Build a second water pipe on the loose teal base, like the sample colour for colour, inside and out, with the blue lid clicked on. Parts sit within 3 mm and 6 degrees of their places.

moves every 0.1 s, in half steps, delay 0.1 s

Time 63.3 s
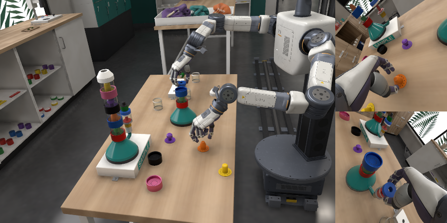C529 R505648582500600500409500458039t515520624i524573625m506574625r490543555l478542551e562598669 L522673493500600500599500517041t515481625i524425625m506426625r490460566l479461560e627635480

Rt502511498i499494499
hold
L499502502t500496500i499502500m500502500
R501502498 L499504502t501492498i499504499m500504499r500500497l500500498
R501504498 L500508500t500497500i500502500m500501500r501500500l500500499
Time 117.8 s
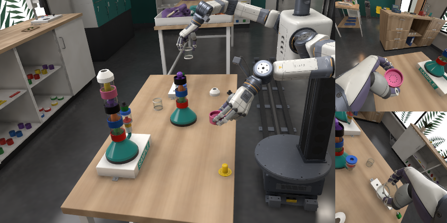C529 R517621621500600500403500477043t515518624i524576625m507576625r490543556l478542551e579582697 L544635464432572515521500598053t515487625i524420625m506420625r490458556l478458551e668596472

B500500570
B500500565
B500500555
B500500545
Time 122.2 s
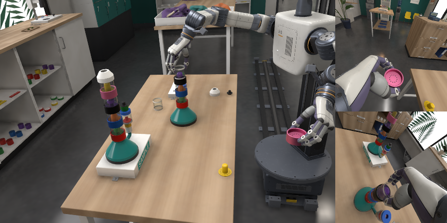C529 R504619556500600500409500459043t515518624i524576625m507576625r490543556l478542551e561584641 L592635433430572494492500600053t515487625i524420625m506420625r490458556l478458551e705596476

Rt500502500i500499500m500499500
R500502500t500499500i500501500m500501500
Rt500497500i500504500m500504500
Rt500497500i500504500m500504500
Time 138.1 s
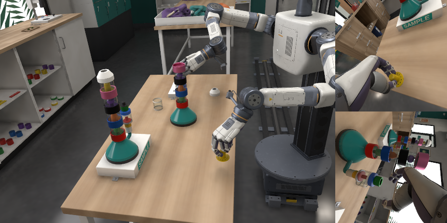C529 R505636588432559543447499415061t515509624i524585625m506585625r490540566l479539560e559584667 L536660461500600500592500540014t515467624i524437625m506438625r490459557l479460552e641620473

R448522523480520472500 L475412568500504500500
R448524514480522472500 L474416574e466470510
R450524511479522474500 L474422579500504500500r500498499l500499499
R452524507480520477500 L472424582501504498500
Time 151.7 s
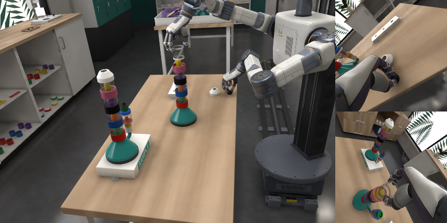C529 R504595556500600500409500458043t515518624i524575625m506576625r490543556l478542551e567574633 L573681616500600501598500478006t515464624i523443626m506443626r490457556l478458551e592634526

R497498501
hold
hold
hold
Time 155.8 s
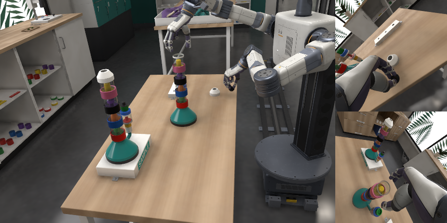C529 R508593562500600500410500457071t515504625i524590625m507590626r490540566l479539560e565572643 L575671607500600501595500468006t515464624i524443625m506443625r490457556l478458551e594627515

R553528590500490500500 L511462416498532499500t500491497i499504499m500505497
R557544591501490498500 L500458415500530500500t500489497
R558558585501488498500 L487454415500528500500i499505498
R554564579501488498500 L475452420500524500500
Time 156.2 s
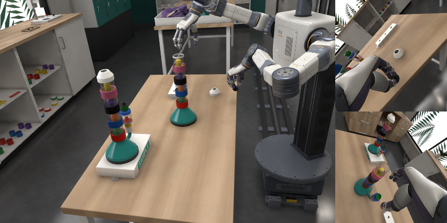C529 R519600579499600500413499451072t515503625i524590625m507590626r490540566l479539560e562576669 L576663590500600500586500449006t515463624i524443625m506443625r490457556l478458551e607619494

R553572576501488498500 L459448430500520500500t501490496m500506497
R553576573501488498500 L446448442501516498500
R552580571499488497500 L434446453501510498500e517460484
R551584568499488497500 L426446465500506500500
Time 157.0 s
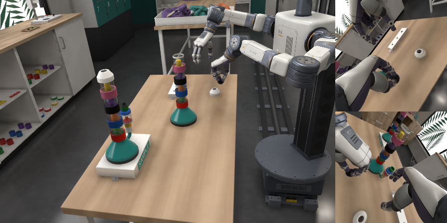C529 R540635607500600500423500436072t515503625i524590625m507590626r490540566l479539560e569593704 L547641574500600500581500442006t515464624i524443625m506443625r490457556l478458551e611605489

R543594548501488498500 L406456504498478499500
R539596547501488498500 L402456509500472500500
R537600541500488500500 L399460514499466502500
R536602536500488500500 L399464519499462502500
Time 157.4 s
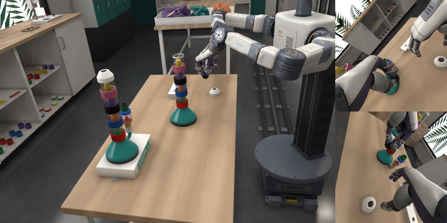C529 R548652615500600500428500431072t515503625i524590625m507590626r490540566l479539560e575604715 L530633575501600500590499456006t515464624i524443625m506443625r490457556l478458551e601600500

R529600528500490500500 L403472523499458502500
R519594521500492500500 L407484525499458502500
R510578512e509526509 L416504525499462502500
R504556504 L431520521499470502500
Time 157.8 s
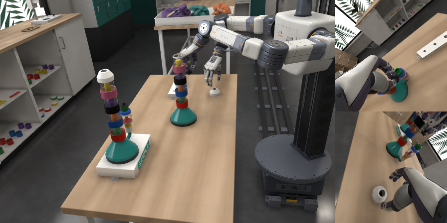C529 R552671620500600500432500427072t515503625i524590625m507590626r490540566l479539560e579611720 L512629580501600500598499482006t515464624i524443625m506443625r490457556l478458551e592596516

R500530500 L457538514499482502500e482506540
R501510498 L481544506
L496530500
hold
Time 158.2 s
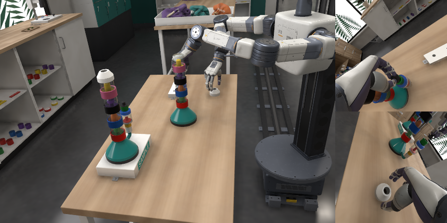C529 R552674620500600500432500427072t515503625i524590625m507590626r490540566l479539560e579613720 L506636582500600500600500490005t515464624i524443625m506443625r490457556l478458551e589598522

hold
hold
Rt500501500i500499500m500499500 L500502500
R498504499498500499500t500506500i500497500m500497499r500500498l500501498 L500504500
R498508499t500501500i500499500m499500500r499500500l500501500 L500504500502498501500t502489497
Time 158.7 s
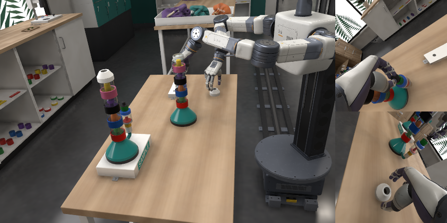C529 R552674620500600500432500427069t515505625i524589625m507589625r490540565l479539559e579613720 L506637582500600500600500490005t515464624i524443625m506443625r490457556l478458551e589598522

R499510502t500505500i500497500m500497500l501500500 L502504501
R500512500t500499500i500499500m500500501r500500501l500500501 L500504500500500500500
R500512500m500499500 L500504500t501491497i498504499m500505498
R500512500 L500504500t501493498i499503499m500504499
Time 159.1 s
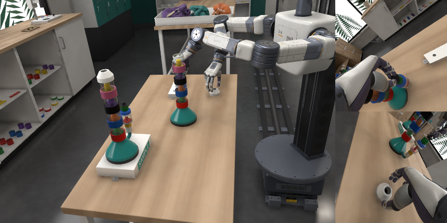C529 R552677620500600499432500427066t515507625i524587625m506588626r490540566l478539560e579614720 L506638582500600500600500490006t516464624i524443625m507443625r490457556l478458551e589599521

R500512500t500501500i500499500m500499500 L500504500
R500514500t500501500m500499500 L500504500i499504499
R500514500 L500504500
R500512500t500505500i500497500m500497499r500500499l501500499 L500504500
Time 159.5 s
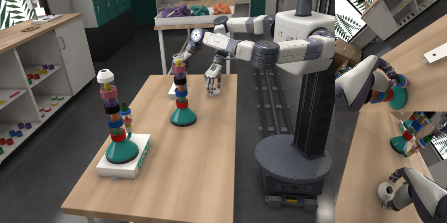C529 R552679620500600499432500427065t515507625i524586625m506587626r490540566l478539560e579615719 L506638582500600500600500490006t516464624i524442625m507443625r490457556l478458551e589599521

R500512500t500500499i500499500m500499500r500500501l501500500 L500504500
R500512500t500504500i500497500m500497500r500500499l500500499 L500504500
R500512500t500501500i500499500m500499500r500500501l500500501 L500504500
R500512500t500501500m500499500 L500504500
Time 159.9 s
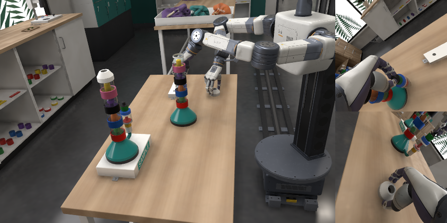C529 R552682620500600500432500427058t515510624i524584625m506584625r490540565l479539559e579616719 L506639582500600500600500490006t516464624i524443625m507443625r490457556l478458551e589600521

R500512500 L500504500
R500512500 L500504500
hold
hold
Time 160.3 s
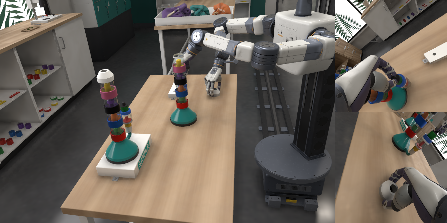C529 R552684620500600499432500427059t515510624i524584625m506584625r490540566l479539560e579617719 L506640582500600500600500490006t516464624i524443625m507443625r490457556l478458551e589600521

hold
Rt500505500i500495500m500495500 Lt500495499i500502499m500502499
Lt500499500i500501500m500501500
Rt500505500i500495500m500495500 Lt500502500i500498500m500498500
Rt500502500i500499500m500499500r500500499l500500499 Lt500504500i500496500m500496500
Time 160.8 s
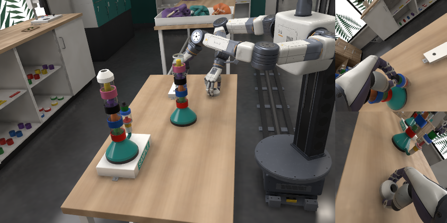C529 R552684620500600499432500427054t515512624i524580625m506581625r490540566l479539560e579617719 L506640582500600500600500490008t516465625i524442626m507442626r490457556l478458551e589600521

Rt500507500i500498500m500498500r500500498l500500498 Lt500504500i500495500m500495500
Rt501512499i500496500m500496499r500500497l501500497
Rt501513499m500495499r500500497 Lm500497500r500501501l500501501
Ri499493500m500493499r500500497l501501497 Lt499501500m500499500r500500503l500500503
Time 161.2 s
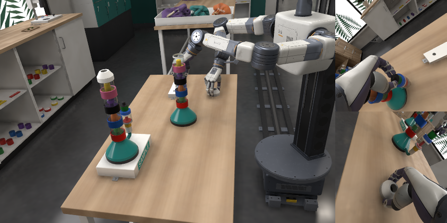C529 R552684620500600499432500427052t515514624i524581626m506581625r490540563l479539557e579617719 L506640582500600500600500490017t516469625i524437625m507437626r490457556l478458551e589600521

Ri499493499r500500497 Lr500502505l500501504
Rr500500497l500500498 Lr500501503
Rt500512499r500500497l500500498 Lr500503504l501503504
Lr500502504l501502503
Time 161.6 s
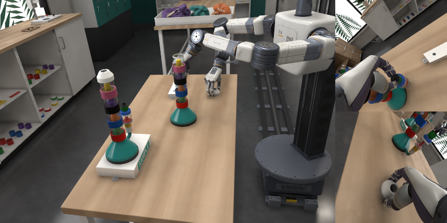C529 R552684620500600499432500427052t515513624i524580625m506580626r490540560l479540554e579617719 L506640582500600500600500490018t515470625i524437626m507437626r490459561l478460556e589600521

Rr500501497l500501498 Ll501501503
Lr500500502
Ll500500501
Rr500501499l500501498 Lr500499501l500500501
R501500498 Lr500499501
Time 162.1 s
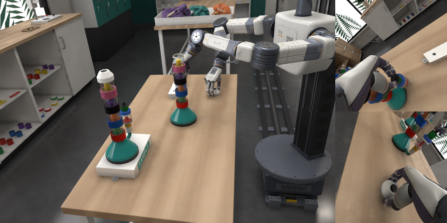C529 R552684620500600500432500427052t515513624i524580625m506580626r490542557l478542551e579617719 L506640582500600500600500490018t515470625i524437626m507437626r490460566l478461560e589600521

hold
Rr499501499
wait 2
R500474500 L502482501
R500446500 L509464500
R496416496500502500500 L533452496500498500500
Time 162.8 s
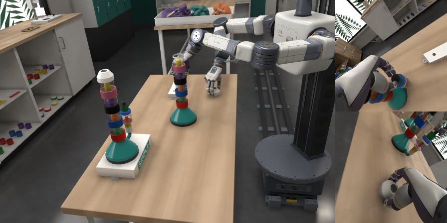C529 R552679619500600499432500427052t515513625i524580625m506580626r490542556l478542551e579615719 L506637582500600500600500490018t515470625i524437626m507437626r490460566l478461560e590599521

R490400493 L562454489500494500500
R485390486500502500500 L582462474500492500500e536470437
R479388480 L591466456500492500500
R472388475501504498500e479446476 L591472443500492500500
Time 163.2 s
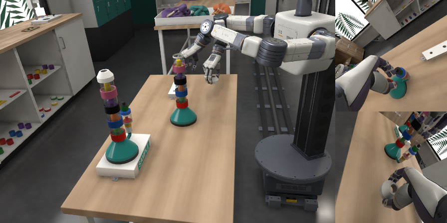C529 R549658617500600499431499428052t515513625i524580625m506580626r490542556l478542551e577607718 L521629578499600500600501495018t515470625i524437626m507437626r490460566l479461560e596593510

R466390470501506498500e474442462 L589476435501492498500
R463394463502506501500 L583478428499492497500
R458398459502506501500t502513499r500501500 L581480424499492497500
R454400454500506500500 L575480421499492497500
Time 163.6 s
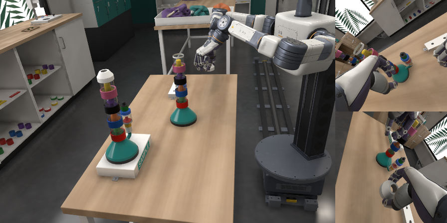C529 R542637610500600500428500430052t515513625i524580625m506580626r490542556l478542551e572596710 L538624564499600500600501501018t515470625i524437626m507437626r490460566l478461560e607592495

R451404451500506500500 L574484419499492497500e578494430
R449410445500506500500 L572486415501492498500
R447414440500508500500 L572486415501494498500
R447420435500508500500 L568486413499494497500
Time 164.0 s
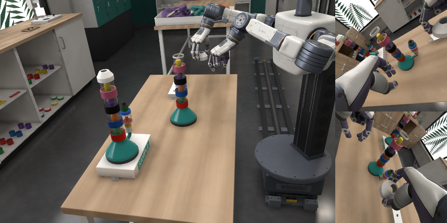C529 R532618600501600500425500434052t516513625i524580625m506580626r490543556l478542551e566587696 L552621547499600501600501506018t515470625i524437626m507437626r490460566l479461560e624592481

R445422432499510502500 L565486412498494499500
R442426428501510503500 L560488416
R442432424501510503500t500513498 L555490422500496500500
R443438418500510500500 L543492437
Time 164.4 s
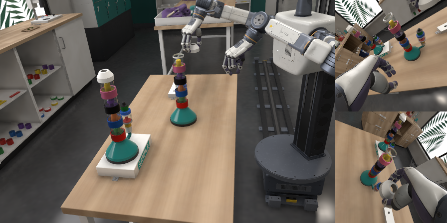C529 R520603586500600500421500439052t516513625i524580625m506580626r490543556l478542551e562579677 L564618530499600500600501509018t515470625i524437626m507437626r490460566l479461560e641595472

R443446413500510500500 L529494452
R446454408499510502500 L514498476
R447464406499510502500 L504500491
R454480410499508502500
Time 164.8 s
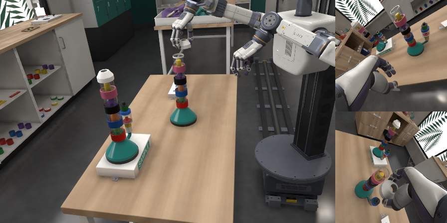C529 R509593567501600500417501444052t516513624i524580625m506580626r490543556l478542551e563573651 L568617524499600500600501510018t515470625i524437626m507437626r490460566l479461560e648597470

R464498419501506503500
R478518446
R490530475
R495524497
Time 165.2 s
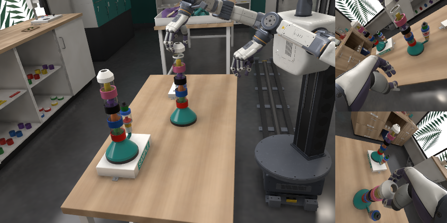C529 R504596556501600501416501446052t516513624i524580625m506580626r490543556l478542551e567575634 L568618523499600500600500510018t515470625i524437626m507437626r490460566l479461560e648597470

R496512503
R499502502499502502500
R501500498
hold
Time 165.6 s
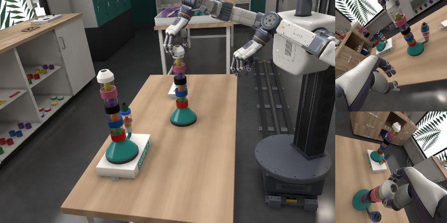C529 R504597556500600500415500447052t516513624i524580625m506580626r490543556l478542551e566575636 L568617524499600500600501510018t515470625i524437626m507437626r490460566l479461560e648597470

hold
R499502502
R499506502t499512499
R499508502
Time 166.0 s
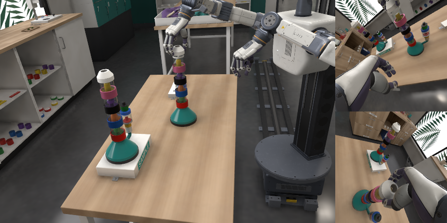C529 R504597556500600500415500447052t515513624i524580625m506580626r490543556l478542551e566575636 L568617524499600500600501510018t515470625i524437626m507437626r490460566l479461560e648597470

R500510500
R500512500
R500514500
R500512500
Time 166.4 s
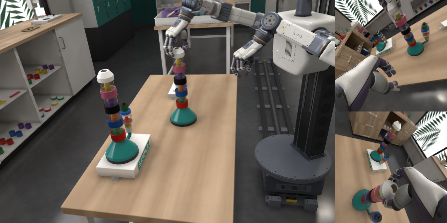C529 R504600556500600500415500447052t514513624i524580625m506580626r490543556l478542551e565576637 L568617524499600500600500510018t515470625i524437626m507437626r490460566l479461560e648597470

R500512500
R500508500t501507500i500497500m500497499
Rt501500500i500499500m500499500
Rt500498500i500502500m500502500
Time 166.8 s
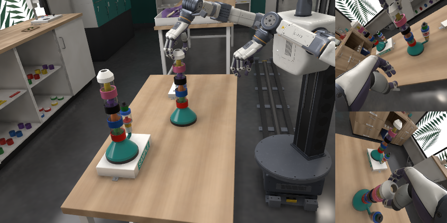C529 R504601556500600500415500447054t515511624i524580625m506580626r490543556l478542551e564577638 L568617524499600500600501510018t515470625i524437626m507437626r490460566l479461560e648597470

R500502500t500496500i500504500m500504500
Rt500496500i500505500m500505500
Rt500497500r500499501l500499501
Rt500499500r500500503
Rr500499504l501498505
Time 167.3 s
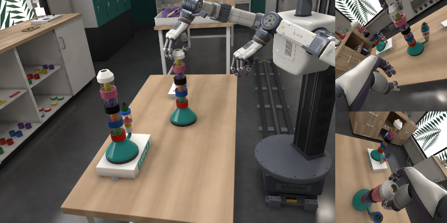C529 R504602556500600500415500447063t515508624i524585625m506585626r490542557l478541551e564577638 L568617524500600500600500510018t515470625i524437626m507437626r490460566l479461560e648597470

Rr500497504l501499504
Rr500497504l501499506
Rr500498504
Rr500500502l500499503
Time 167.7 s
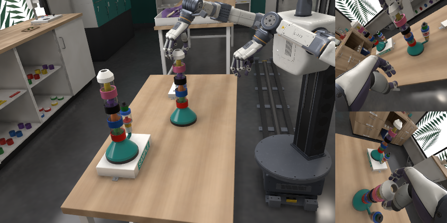C529 R504602556500600500415500447063t514508624i524585625m506586626r490539562l479539557e564577638 L568617524499600500600500510018t515470625i524437626m507437626r490460566l479461560e648597470

Rr500500502
R500496500l500500501
R500474500r500501502
R502452501
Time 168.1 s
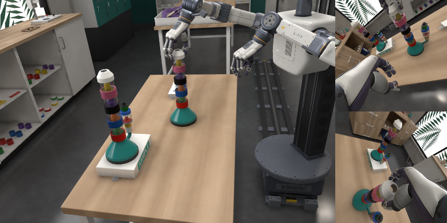C529 R503600556500600500415500447063t514508624i524585625m506586626r490539565l478539559e565577637 L568618524500600500600500510018t515470625i524437626m507437626r490460566l479461560e648597470

R504440509
R506446523
R510462556
R518480585500502500500
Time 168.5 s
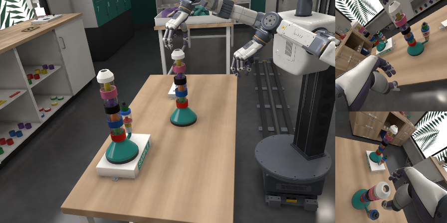C529 R505590561500600500415500447063t514508624i524585625m506586626r490540566l478539559e566572640 L568618524499600500600501510018t515470625i524437626m507437626r490460566l479461560e648597470

R523496606
R527508607499504497500
R525518606499504497500
R525524602501504498500
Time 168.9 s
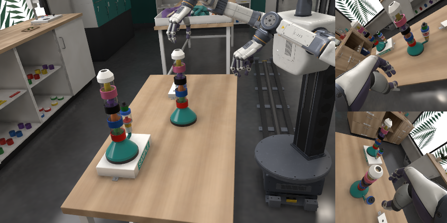C529 R510590582500600500414499449063t514508624i524585625m506586626r490540566l478539559e563572665 L568617524499600500600501510018t515470625i524437626m507437626r490460566l479461560e648597470

R525530602501506498500
R525534602501506498500
R524538604501506498500
R523540601500506500500e527524603
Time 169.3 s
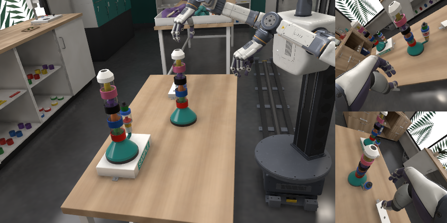C529 R515597603500600500412500453063t514508624i524585625m506586626r490540566l478539559e565577687 L568617524499600500600501510018t515470625i524437626m507437626r490460566l479461560e648597470

R524544599500506500500
R523546597501506498500
R523548597501508498500
R523548592501508498500
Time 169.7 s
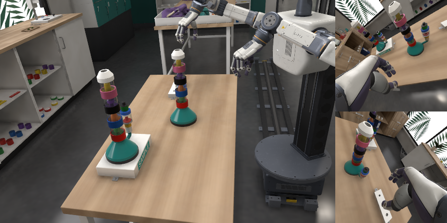C529 R520606622499600500410499457063t514508624i524585625m506586626r490540566l478539559e573584706 L568617524499600500600501510018t515470625i524437626m507437626r490460566l479461560e648597470

R521548587501506498500
R518546576501504498500
R513540558500504500500
R511532541
